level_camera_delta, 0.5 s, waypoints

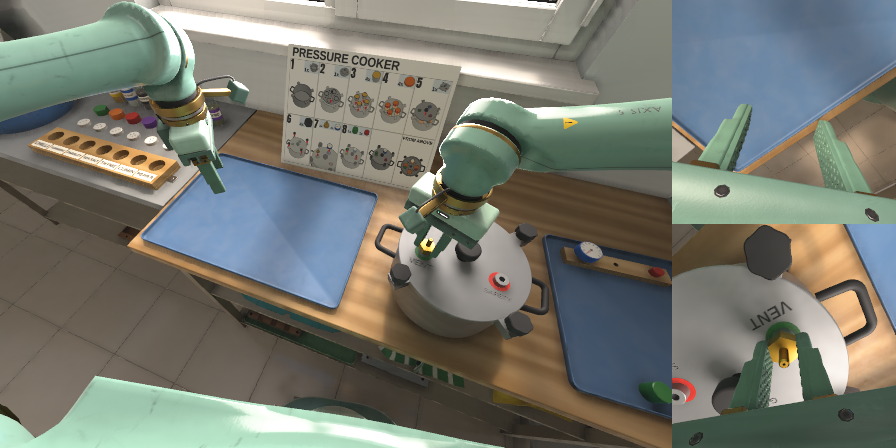R 160 389 238, -1 100 0, -74 -1 67, 22. L -222 343 362, 1 100 1, 31 1 -95, 56. Base. Head 8 54. Camera 1317, 0 81 59, 100 0 0

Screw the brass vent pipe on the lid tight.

R499500500498629500478 L500500500 B500500500
